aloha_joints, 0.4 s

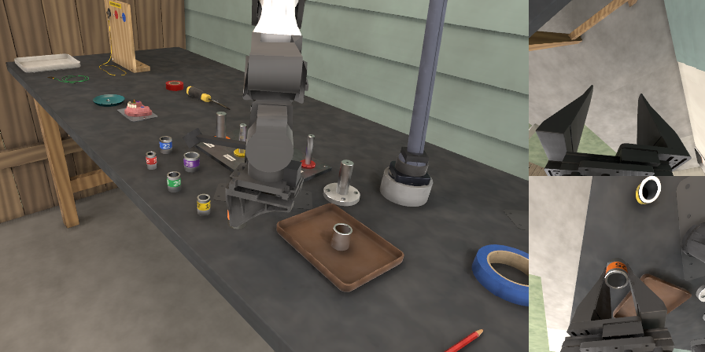R joints 3 -23 137 65 90 -74, 215 -335 57, 0 0 -100, -97 24 0, 31. L joints 0 26 76 79 90 4, 397 295 106, -3 0 -100, -7 100 0, 75. Camera 726 -277 424, -87 -3 -49, -7 100 6
[0.004, 0.454, 1.330, 1.387, 1.570, 0.077, 1.00, 0.046, -0.397, 2.397, 1.142, 1.569, -1.287, 0.41]

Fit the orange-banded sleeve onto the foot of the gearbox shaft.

[0.004, 0.454, 1.330, 1.387, 1.570, 0.077, 1.00, 0.585, -0.401, 2.321, 1.219, 1.568, -1.285, 0.28]
